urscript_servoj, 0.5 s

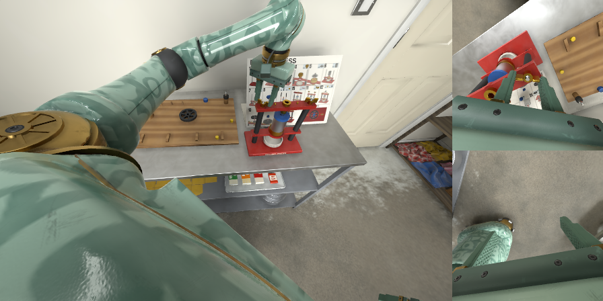R joints 21 67 -48 94 83 -72 43, 351 -449 722, 0 0 -100, 0 -100 0, 110. L joints 84 36 -62 87 132 -140 -77, 538 226 1045, -1 0 -100, -3 100 0, 41. Torso joints 333. Base. Head 40 55. Camera 123 47 1358, 44 37 -82, 64 -77 0
servoj([0.3584, 1.1778, -0.8334, 1.6362, 1.4423, -1.2585, 0.7498]) # right
rq_move(0) # right
servoj([1.4668, 0.6277, -1.0857, 1.5126, 2.3119, -2.4515, -1.3524]) # left
rq_move(161) # left
set_torso([0.333])
set_base([0.000, 0.000, 0.0000])
set_head([0.6951, 0.9540])

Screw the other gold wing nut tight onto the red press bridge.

servoj([1.4625, 0.6272, -1.0771, 1.5159, 2.3095, -2.4499, -1.3679]) # left
rq_move(133) # left
set_base([0.000, 0.000, 0.0002])
